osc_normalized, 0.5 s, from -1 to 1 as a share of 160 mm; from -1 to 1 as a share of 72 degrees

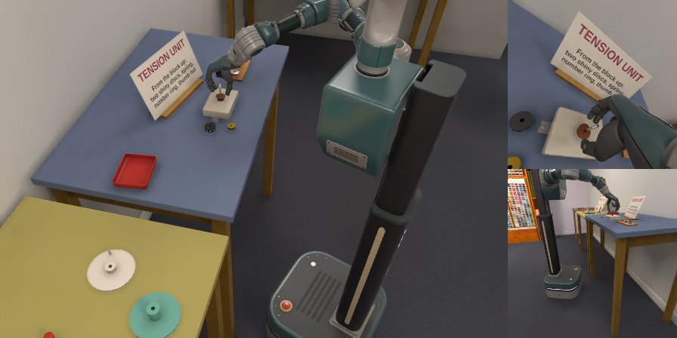R 554 -96 950, -1 0 -100, 100 6 -1, 37, tips 15 21 124, 24 73 126, 6 73 125, -10 41 66, -21 39 60. Base. Camera -176 835 1798, 37 -59 -72, -83 -55 1

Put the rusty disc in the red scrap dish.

[0.000, 0.003, -0.086, 0.000, 0.000, 0.000, 0.21, 0.000, 0.000, 0.000, 0.000, 0.000, 0.000, 0.000, 0.000, 0.000, 0.000, 0.000, 0.000, 0.000, 0.000, 0.000, 0.000, 0.000, 0.000]
